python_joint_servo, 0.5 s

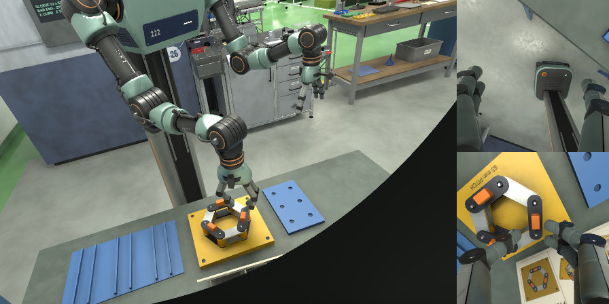R joints 24 -2 73 -2 -96 -29, 550 -220 125, 1 0 -100, 87 49 1, 30, tips 0 -24 146, 12 23 147, -12 23 147. L joints 18 4 97 4 -115 91, 497 261 210, 0 0 -100, 0 -100 0, 126, tips 0 75 145, 12 -74 147, -12 -74 147. Torso joints 945. Base. Camera 937 -578 680, -61 55 -58, 73 67 -14
right.servo_j([0.420, -0.039, 1.266, -0.035, -1.678, -0.501])
right.gripper.move(0.030)
right.move_thumb(0.000, -0.024, 0.146)
right.move_index(0.012, 0.023, 0.147)
right.move_middle(-0.012, 0.023, 0.147)
left.servo_j([0.309, 0.074, 1.700, 0.078, -2.008, 1.581])
left.gripper.move(0.126)
left.move_thumb(0.000, 0.075, 0.145)
left.move_index(0.012, -0.074, 0.147)
left.move_middle(-0.012, -0.074, 0.147)
torso.move(0.945)
base.move(0.000, 0.000, 0.000)

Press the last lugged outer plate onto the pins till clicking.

right.servo_j([0.376, -0.016, 1.463, -0.015, -1.834, -0.511])
right.gripper.move(0.031)
right.move_index(0.012, 0.024, 0.147)
right.move_middle(-0.012, 0.024, 0.147)
left.servo_j([0.310, 0.074, 1.698, 0.078, -2.007, 1.581])
